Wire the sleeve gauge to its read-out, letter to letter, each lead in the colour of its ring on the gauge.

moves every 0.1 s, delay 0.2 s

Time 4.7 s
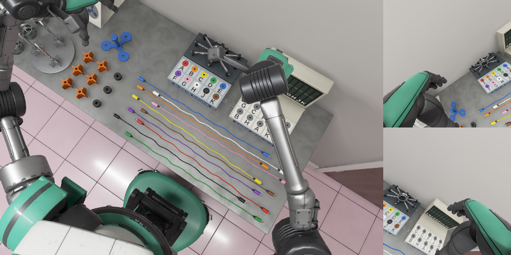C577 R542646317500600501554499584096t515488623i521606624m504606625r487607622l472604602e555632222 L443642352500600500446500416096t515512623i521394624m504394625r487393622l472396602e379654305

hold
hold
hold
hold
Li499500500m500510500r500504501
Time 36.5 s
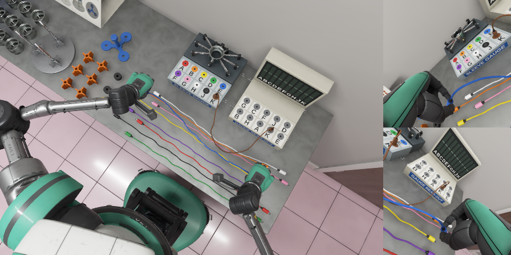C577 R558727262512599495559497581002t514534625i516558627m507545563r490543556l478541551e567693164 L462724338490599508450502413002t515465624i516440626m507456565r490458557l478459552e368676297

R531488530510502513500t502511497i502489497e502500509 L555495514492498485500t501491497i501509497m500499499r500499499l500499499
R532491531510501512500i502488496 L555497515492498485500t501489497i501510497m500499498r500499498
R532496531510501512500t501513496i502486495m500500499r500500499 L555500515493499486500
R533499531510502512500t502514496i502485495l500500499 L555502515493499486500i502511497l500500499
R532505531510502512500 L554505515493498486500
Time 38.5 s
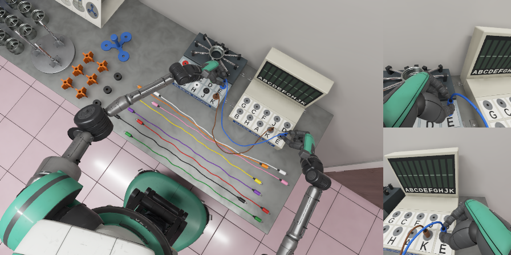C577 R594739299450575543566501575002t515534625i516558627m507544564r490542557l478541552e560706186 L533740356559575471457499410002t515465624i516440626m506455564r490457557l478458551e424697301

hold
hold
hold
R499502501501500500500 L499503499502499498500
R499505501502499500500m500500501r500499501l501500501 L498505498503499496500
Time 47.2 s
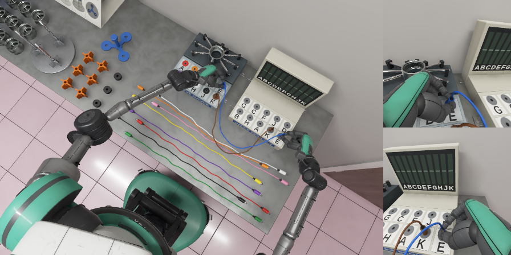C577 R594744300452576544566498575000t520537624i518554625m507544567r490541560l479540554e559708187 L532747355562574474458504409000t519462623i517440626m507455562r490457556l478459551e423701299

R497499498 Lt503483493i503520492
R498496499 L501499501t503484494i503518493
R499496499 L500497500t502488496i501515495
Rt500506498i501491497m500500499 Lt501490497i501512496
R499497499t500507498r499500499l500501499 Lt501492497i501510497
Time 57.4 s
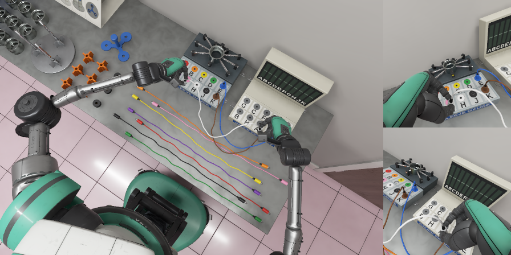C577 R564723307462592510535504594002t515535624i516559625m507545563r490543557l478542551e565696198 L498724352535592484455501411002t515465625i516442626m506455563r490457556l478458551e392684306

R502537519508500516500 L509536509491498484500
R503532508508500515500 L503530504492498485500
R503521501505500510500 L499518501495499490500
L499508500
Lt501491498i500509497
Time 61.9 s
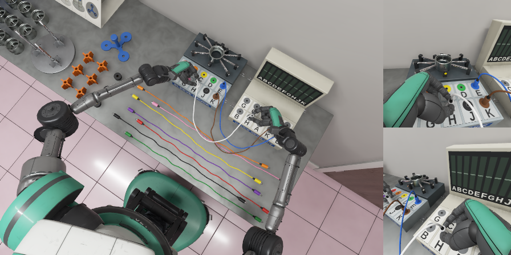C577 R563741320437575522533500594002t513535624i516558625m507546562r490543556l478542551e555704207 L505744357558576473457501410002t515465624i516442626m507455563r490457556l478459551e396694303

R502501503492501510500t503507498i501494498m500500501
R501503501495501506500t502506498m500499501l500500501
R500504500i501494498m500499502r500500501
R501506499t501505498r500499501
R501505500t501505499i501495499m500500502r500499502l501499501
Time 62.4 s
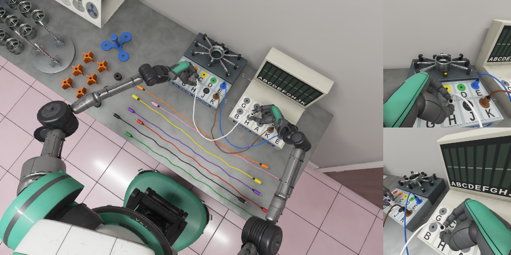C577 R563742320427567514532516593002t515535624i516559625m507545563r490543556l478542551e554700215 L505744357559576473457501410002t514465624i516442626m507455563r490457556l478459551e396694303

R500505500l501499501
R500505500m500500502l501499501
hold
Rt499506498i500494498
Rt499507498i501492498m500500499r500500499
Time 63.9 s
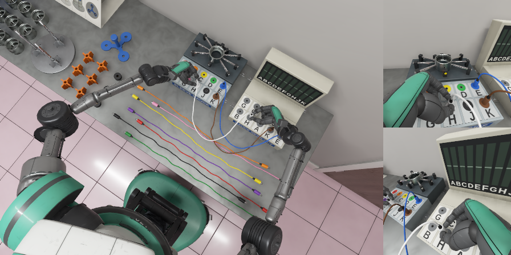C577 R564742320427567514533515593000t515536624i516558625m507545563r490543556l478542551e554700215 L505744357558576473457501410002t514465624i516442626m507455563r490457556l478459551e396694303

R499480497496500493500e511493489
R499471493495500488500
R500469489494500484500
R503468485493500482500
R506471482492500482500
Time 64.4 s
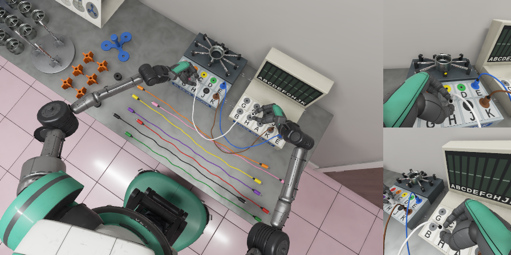C577 R564732317439579510535516592000t515536624i516558625m507545563r490543556l478542551e560697209 L505744357558576473457501410002t514465624i516442626m507455563r490457556l478459551e396694303

R510477478492501483500
R512482475492501483500
R514489473492500482500
R515494473492500482500
R516500472492500482500
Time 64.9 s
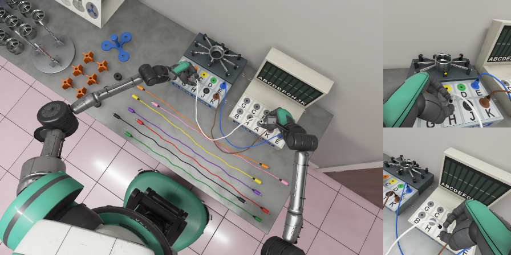C577 R569723307464593500542516589000t515536624i516558625m507545563r490543556l478542551e566691202 L505744357558576473457501410002t514465624i516442626m507455563r490457556l478459551e396694303

R516503472492500483500
R515508473492500483500
R515511475492500482500
R515516476492500482500
R514518477493500482500
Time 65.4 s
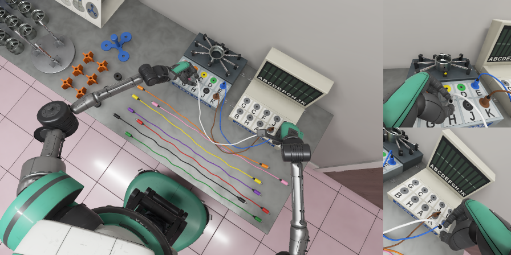C577 R579724292495599487547514587000t515536624i516558625m507545563r490543556l478542551e570687193 L505744357558576473457501410002t514465624i516442626m507455563r490457556l478459551e396694303

R513521478492501482500e502499489
R512524480492501482500
R511526483492500482500
R509529484492500482500
R507531487493501482500
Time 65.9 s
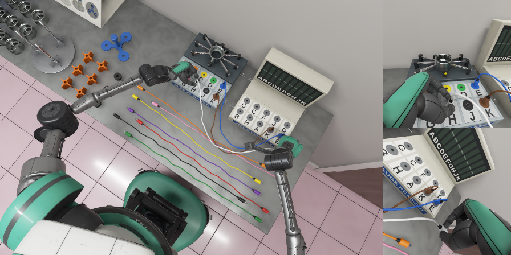C577 R587734281526593474551509585000t515536624i516558625m507545563r490543556l478542551e571687187 L505744357558576473457501410002t514465624i516442626m507455563r490457556l478459551e396694303

R506533490493501482500
R504533493492500482500
R502531495492500482500t501511496
R500527498493501482500
R499521499493501483500
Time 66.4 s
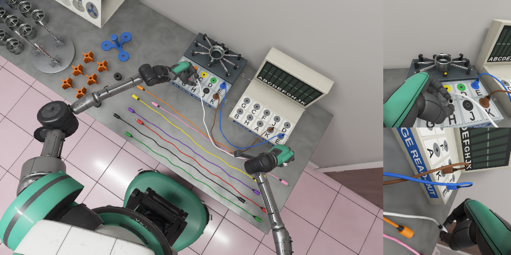C577 R591751274555574462554503584000t515536624i516558625m507545563r490543556l478542551e567695190 L505744357558576473457501410002t514465624i516442626m507455563r490457556l478459551e396694303

R499516500495500489500e492507513
R499512500
R500508500
R500508500t500508498i501493498 L500501499
Rt500503499i500497499
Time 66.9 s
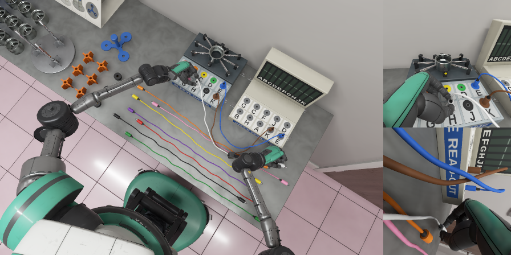C577 R591759274566561457555500583000t515536624i516558625m507545563r490543556l478542551e563699195 L505744357558576473457501410002t514465624i516442626m507455563r490457556l478459551e397694303

Rt500499500i500501500
Rt501499500i500501500
Rt501498500i500502500
Rt501498500i500502500
Rt501497500
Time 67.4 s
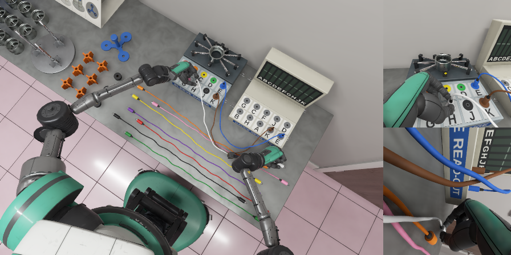C577 R591760274566561457555500583002t514535624i516560625m507545563r490543556l478542551e563699196 L505744357558576473457501410002t514465624i516442626m507455563r490457556l478459551e396694303

Rt501498500
Rt500498500i499501500m500499503r500498502l500499502
Rt500498500i499502500m500499507r500499504l500499503
Rm499500505l500499503
Ri500501500m499500503r500497504l501498505
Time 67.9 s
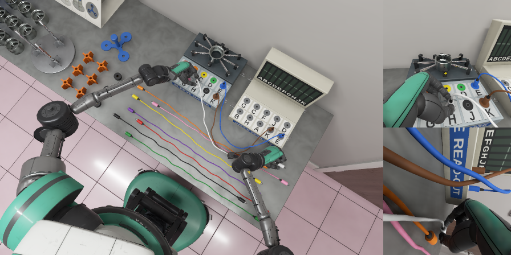C577 R591760274566562457555500583006t515532624i515562625m507544565r490542557l478541552e563699196 L505744357558576473457501410002t514465624i516442626m507455563r490457556l478459551e396694303

Rm500500502r500499505l501499504
Rm500500502r500499505l501499504
R500500500500499500500m500500502
R497499499501493500500m500500502
R495499498501488500500m500500502l500500501
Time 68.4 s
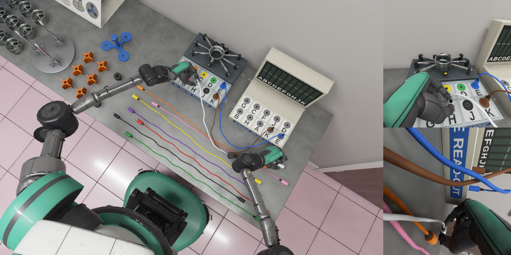C577 R592760274566562457555500583008t515530624i515564625m507543570r490540565l479539558e563699196 L505744357558576473457501410002t514465624i516442626m507455563r490457556l478459551e396694303

R495501497500490500500m500500502
R498503499m500500502
Rm500500502
hold
hold
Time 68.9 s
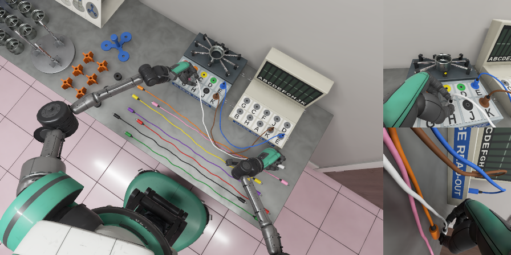C577 R590760274571562466544499590008t515530624i515564625m507543573r490540566l479539560e565698191 L505744357558576473457501410002t514465624i516442626m507455563r490457556l478459551e396694303

Rt500504500i500496500
hold
Ri501495500
Rt500503500i501495500
Rt500501500i500498499
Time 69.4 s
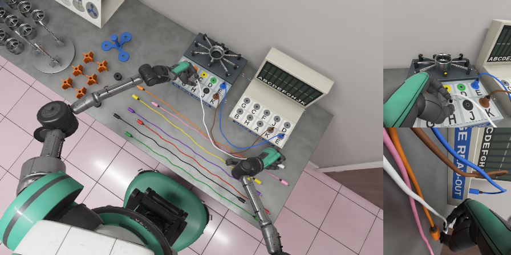C577 R590760274571562465544499590003t515533624i516560626m507543574r490540566l479539560e565698191 L505744357558576473457501410002t514465624i516442626m507455563r490457556l478459551e396694303

Rt500505499i500494498m500500499r500500499l500500499
Rt501510496i501491496m500500497r500500497l501500497
Rt501511497i502490497
Rt501511497i502490497m500500497r500500497
Rm500500497r500500497l501500497
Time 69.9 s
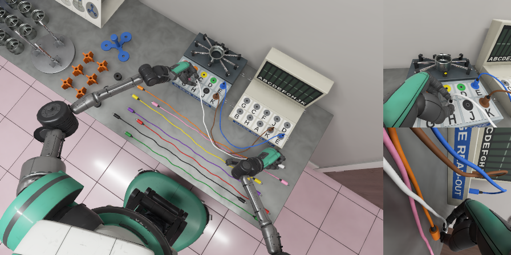C577 R590760274571562465544499590002t515534624i516558625m507543572r490540564l479539558e565698191 L505744357558576473457501410002t514465624i516442626m507455563r490457556l478459551e396694303

Rm500500497
Rm500500497r500500497
Rm500500497r500500497l500500498
R500494500501500502500
R500483500502500506500m500500497r499501498l500501498
R500470502504500510500
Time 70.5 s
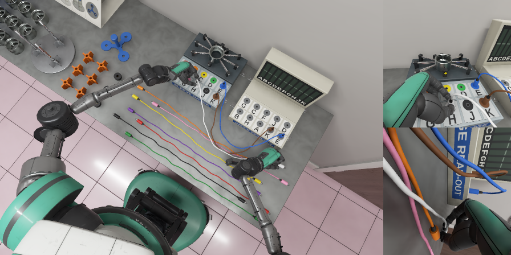C577 R590760274571562465544499590001t515535624i516559625m507544567r491540559l479539554e565698191 L505744357558576473457501410002t514465624i516442626m507455563r490457556l478459551e396694303

R499462504506499515500
R497458508508499517500m500501498r500501499l500501499e513477486
R496457510508499518500
R494458514507499519500
R493461516507499519500t502510497r500501499l500501499
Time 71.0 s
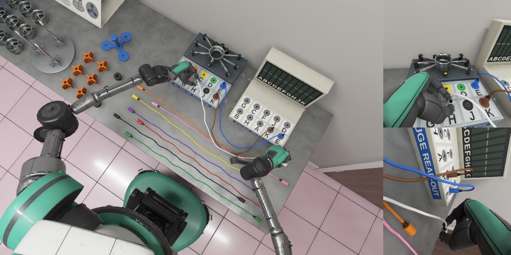C577 R589744276555579473543500590002t515535624i516559625m507544564r490541557l479541552e571689184 L505744357558576473457501410002t514465624i516442626m507455563r490457556l478459551e396694303

R491464520508499519500
R490467522508499518500
R488469525508499519500
R486473527507499519500
R485477529507499518500
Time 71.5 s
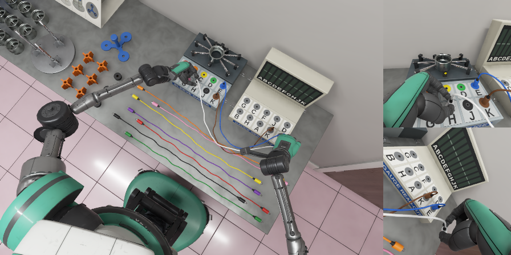C577 R584728285530594484541502591002t516535624i516559625m507545563r490542556l478542551e572684185 L505744357558576473457501410002t514465624i516442626m507455563r490457556l478459551e396694303

R483482531508499518500
R483487533508499518500
R483494534508499519500
R483502534508499518500
R483511533508499518500
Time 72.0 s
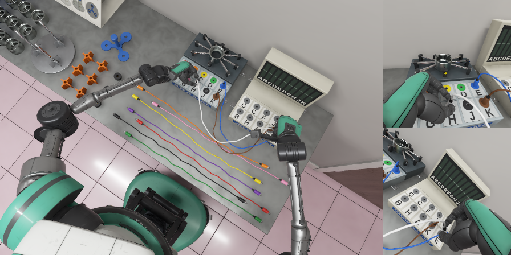C577 R574717302494600499538503592002t516535624i516559625m507545563r490542556l478542551e570685197 L505744357558576473457501410002t514465624i516442626m507455563r490457556l478459551e396694303

R485521529508499518500e489513516
R488529524508499518500e489516511
R492535517508499518500
R496537511508499518500
R500534505508500518500
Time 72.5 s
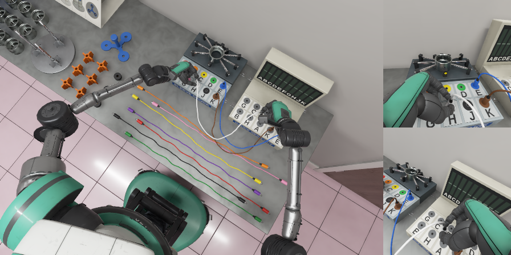C577 R565724316465593510535503594002t516535624i516559625m507545563r490542556l478542551e565690205 L505744357558576473457501410002t514465624i516442626m507455563r490457556l478459551e396694303

R501529502508500518500
R501520500506500514500
R501510500503500508500
R500502500501500502500
hold
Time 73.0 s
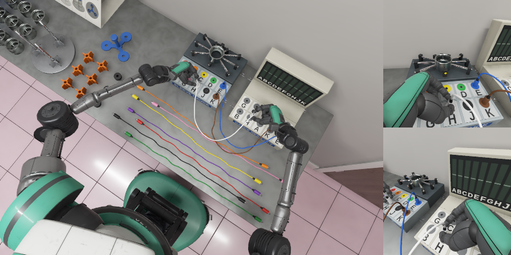C577 R563739320439576520533502594002t516535624i516559625m507545563r490542556l478542551e559700207 L505744357558576473457501410002t514465624i516442626m507455563r490457556l478459551e396694303

hold
hold
R499500500499500494500
R498501501497500489500
R497501501496499486500
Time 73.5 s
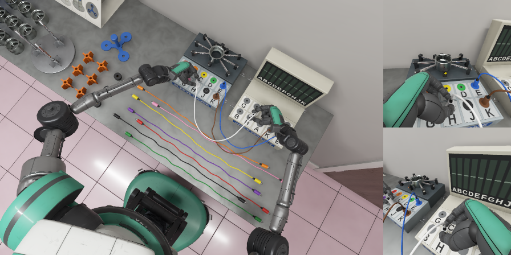C577 R563739320438575521533501594002t516535624i516559625m507545563r490542556l478542551e558700207 L505744357558576473457501410002t514465624i516442626m507455563r490457556l478459551e396694303

R497502501496499487500
R498501501497500492500
hold
hold
R500500500500500499500
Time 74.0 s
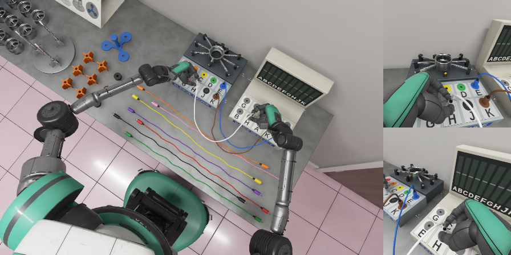C577 R563740320453587516533500594002t516535624i516559625m507545563r490542556l478542551e560698207 L505744357558576473457501410002t514465624i516442626m507455563r490457556l478459551e396694303

R500500500499500498500
R500502500499500498500
R500504500
R500506500
R500506500
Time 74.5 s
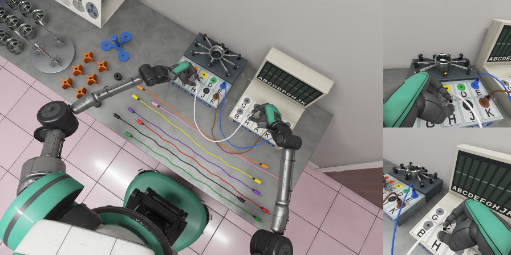C577 R563740320455588515533501594002t516535624i516559625m507545563r490542556l478542551e560698207 L505744357558576473457501410002t514465624i516442626m507455563r490457556l478459551e396694303

R500505500
R500506499
R500506499
hold
hold
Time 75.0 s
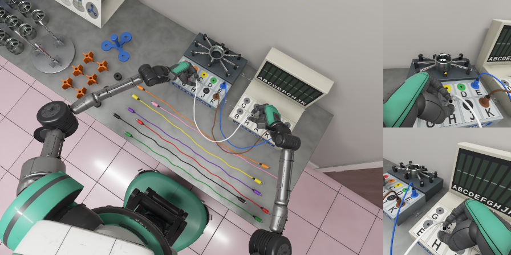C577 R563742320455588516533500594002t517535624i517559625m507545563r490542556l478542551e559699207 L505744357558576473457501410002t514465624i516442626m507455563r490457556l478459551e396694303

R501501499
R500497499
R499497500
R498498501
hold
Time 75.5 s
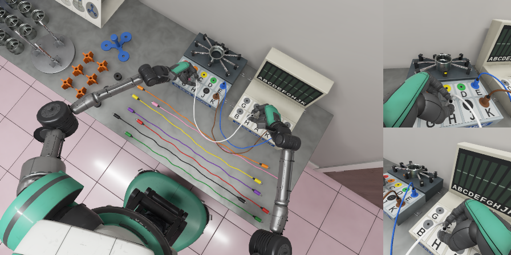C577 R563742320455588515533501594002t516535624i516559625m507545563r490542556l478542551e560699207 L505745357558576473457501410002t514465624i516442626m507455563r490457556l478459551e396694303

R499501501
R500503501
R500505500 Lt502487496i502511496
R500505500
R500505499
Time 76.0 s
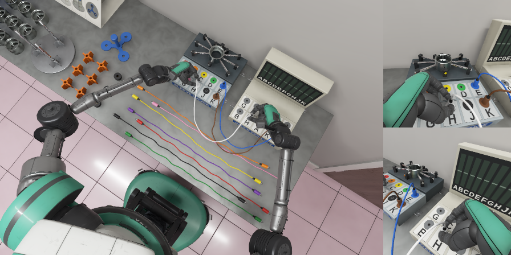C577 R562742320455588515533501594002t516535624i516559625m507545563r490542556l478542551e559699207 L505745357558576473457501410002t514465624i516442626m507455563r490457556l478459551e396694303

hold
hold
hold
hold
R501504499t501517493i502483493r499501500l500500501 L500502500t503480493i503518493
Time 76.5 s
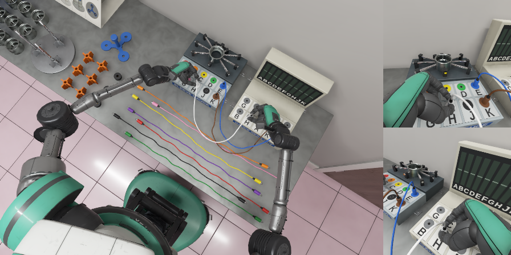C577 R562743320455588515533500594002t517535624i516559625m507545563r490542556l478542551e559699207 L505745357558576473457501410002t514465624i516442626m507455563r490457556l478459551e396694303

R502506499t503526489i504475489 L501504500t504472488i505526488
R501510498i505474488 L501507499i505527487l501500500
R501513498t502526489 L500511499t503472488
R501516498l501500499 L500514499i505527487
R500518498 L500516499
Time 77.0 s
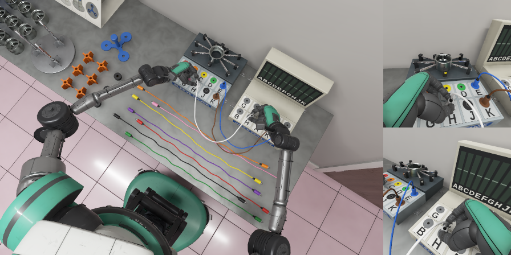C577 R563744320455588516533500594001t517536624i516558625m507545563r489543556l478542552e559700207 L505745357559576473457501410001t515464624i516442625m507455563r490457556l478459551e397694303

R501515498 L500514499
L500512499
hold
R501514498
R501513498t500523490i505475489 L500511499t501475489i504525488
R501506498t500520492i504478491 L500505499t500478491i503522490
R501500498t500518493i504480492e504495497 L500499499t500481492i503520492
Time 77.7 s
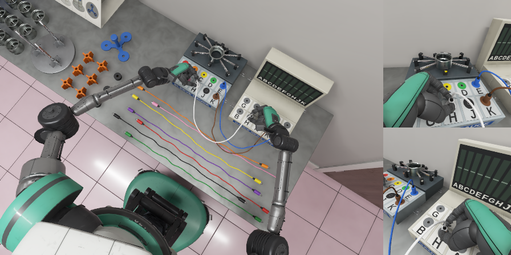C577 R562745320455588517533499594000t518536624i516558625m507545563r489543556l478542551e558700207 L505747357560576473457502410000t516464624i517442626m507455563r490457556l478459551e397695302

R501498498t499516494i503482493 L501497499t499483493i503519493
R500497498t499515495i501483493 L500496499t499484494i503518494
R500496498t499511496i499486494 L500496499t499487496i501514495r500500499
Rt500509497i501489496 Lt500492498i502509497
Rt501503499i502496499 Lt500497499i500503499r500500499
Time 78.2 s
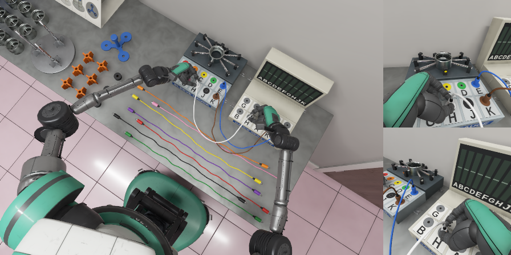C577 R562745320455588515533501594001t516536624i516559625m507545563r489543556l478542551e560699206 L505746357558577472457500410001t515464624i516441626m507455563r490457556l478459551e396695303

R501498499t501500500i501500500 Lt501500500i500499500r500500501
Rt501499500i501501500 Lt501501500
Rt501498500i501501500 Lt501502500i500499500
Rt500498500i500502500 Lt501502499i500499499
Rt500498500i500502500 Lt500504499i499497499
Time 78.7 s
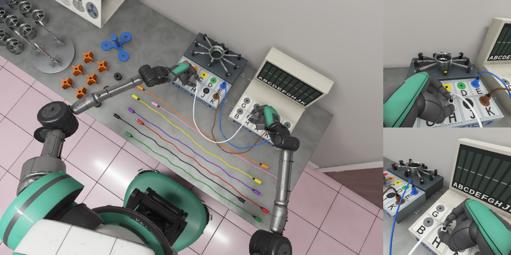C577 R563744320455588515533501594004t517534624i517562626m507545563r489543556l478542551e560699206 L505745357558576473457500410004t515466624i515439626m507455563r490457557l478459551e396694303

Lt500503500i499496499
Rt499498500m500499504r500499502l500499503 Li500497500m500500502r500501501l500501501
Ri499500500m500499506r500498506 Li500499500m500499504r500500503l501502503
Rt499498500m499500507r500499505l501498506 Li500501500m500501505r500502506l500502505
Ri499500500m499500506l500499503 Lm499502507r500501504
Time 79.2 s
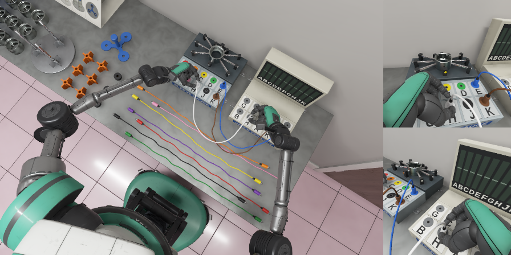C577 R563744320455588515533501594007t517531624i517564626m507544565r490542557l478541552e560699206 L505745357558576473457500410009t515470624i515435625m507455564r490458557l478459551e396694303

Rt499499501m500500502r500500502l500500503 Lm499502506
Ri499500500m500500502r500500502l500500502 Lm499501505r500500502l501500502
Rt499500500m500500502 Lm500500502
R501498499r500500502 L499498500m500500502
R504489498m500500502r500500502l501500501 L497491501r500500502l500500502
R507478495500500499500 L494482502501500501500
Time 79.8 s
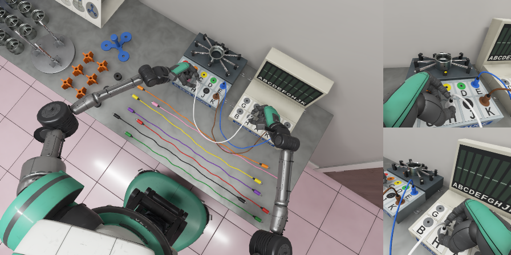C577 R563744320455588515533501594009t515530625i515564626m506544572r490541563l478540558e560699206 L505745357558576473457500410008t515470624i515436625m506457573r490459563l479461557e396694303

R511468491497501493500m500500501 L491473501504501507500l500500502
R513464487494502488500r500499501l500499501 L489468500507501513500r500501501
R515463482493502485500 L486465499509501517500
R515467478492502484500 L484467497510501519500
R515472473492502484500 L482470494510501519500
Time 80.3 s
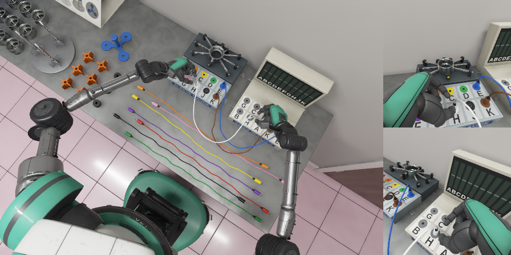C577 R568731315466593511535501594009t515530624i515564626m506543574r490541566l478539559e565692202 L501734358549584478456501410008t515470624i515436625m506457574r490459566l479461560e392687305

R516476469492502484500l501500500 L480473492510501519500
R516482465492502484500 L477477489510501519500
R516488463492502484500 L475482486510501519500e491483502
R515495461491502484500 L473491482509501518500
R514499461491502484500 L473497481509501518500
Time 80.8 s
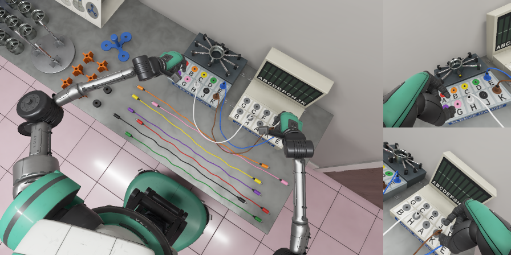C577 R577719302491600501539503592009t515530624i515564626m506543574r490540566l479539560e570685194 L490722355521597492455503411008t515470624i515436625m506457574r490460566l479461560e389680307

R513505461492502484500 L474506480509502519500
R512509461492502484500e504491473 L476512479509502519500
R512514462492502484500 L478519479509501519500
R511518464492502484500 L481523481510501519500
R510524465492502484500 L485528483510501519500
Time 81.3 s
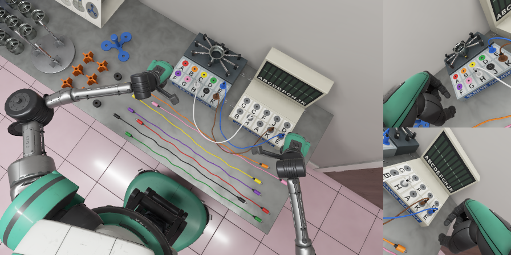C577 R585720281520597487544503590009t515530624i515564626m506543574r490540566l479539560e574681180 L476721346489599509452503412008t515470624i515436625m506457574r490460566l479461560e385676306

R509528468491503484500 L487530485509501519500
R507532472492503484500 L490533487509501519500
R506535476492502484500 L492534489510501519500e522513503
R504537481492502484500 L495534492510501518500
R502536487492502484500 L498532494510501518500
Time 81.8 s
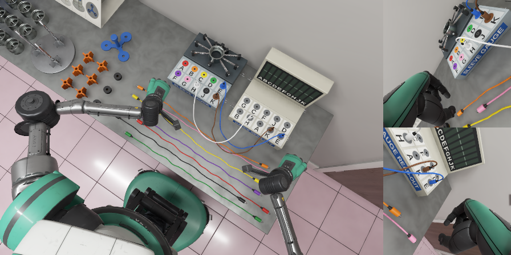C577 R591732263545585473549502587009t515530624i515564626m506543574r490540566l479539560e573681171 L467735339459587526450501414008t515470624i515436625m506457574r490460566l479461560e389681306

R500532493492502483500 L500528496509501518500
R500526497492502484500e494518520 L501522497509501517500
R499515500495502490500 L501512499506500511500
hold
hold
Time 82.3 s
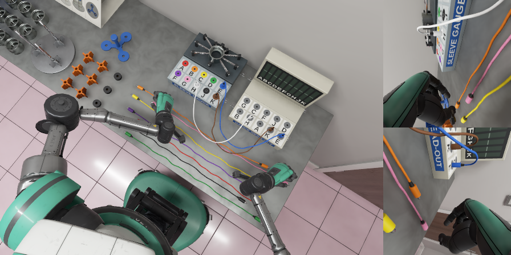C577 R593749257567562459552500585009t515530624i515564626m506543574r490540566l479539560e570691177 L465749336433562541448500415008t515470624i515436625m506457574r490460566l479461560e405690306

hold
L499500500
hold
hold
L499500500
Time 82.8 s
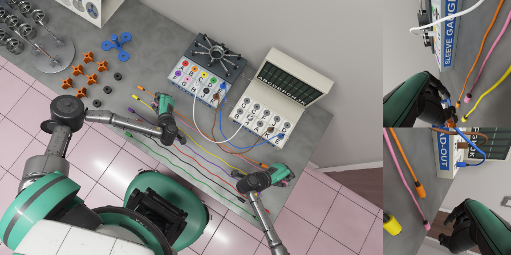C577 R593749257567562459553500585009t515530624i515564626m506543574r490540566l479539560e570691178 L464750336432561541448500415008t515470624i515436625m506457574r490460566l479461560e405690306

L499500500
hold
hold
R500512500500498500500 L500513500500501501500
R500524499 L500525500500502501500
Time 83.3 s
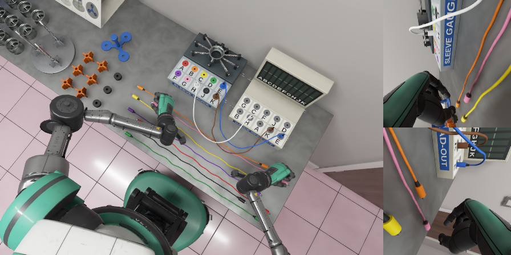C577 R593749257567562459553500585009t515530624i515564626m506543574r490540566l479539560e570691178 L464750336432561541448500415008t515470624i515436625m506457574r490460566l479461560e405690306

R500527499500498500500 L500527500500502500500
R500520500 L501520500
R500513500 L500514499
R500509499 L500509500e504501499
R499506500 L499505500
